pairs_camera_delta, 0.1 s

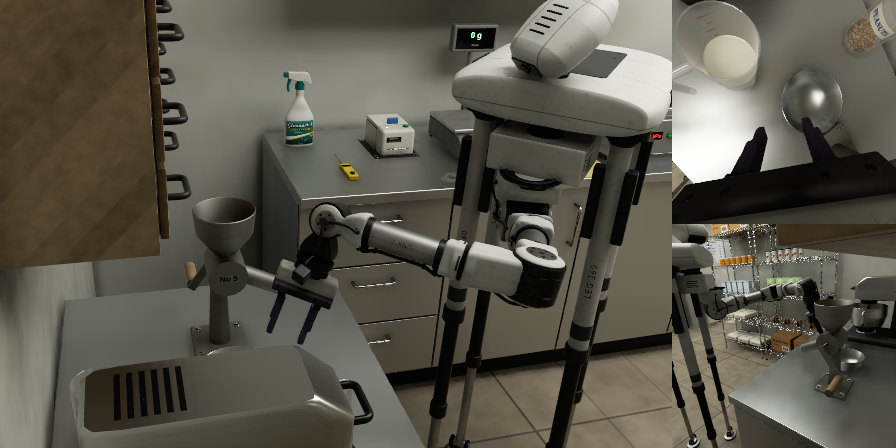R -90 196 1307, -37 91 18, -93 -36 -8, 49. Camera 884, 5 -90 -44

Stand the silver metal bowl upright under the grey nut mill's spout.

position x=-4 y=+8 z=+1 rotation rx=+0.0 ry=-0.9 rz=-0.4 grip=-4
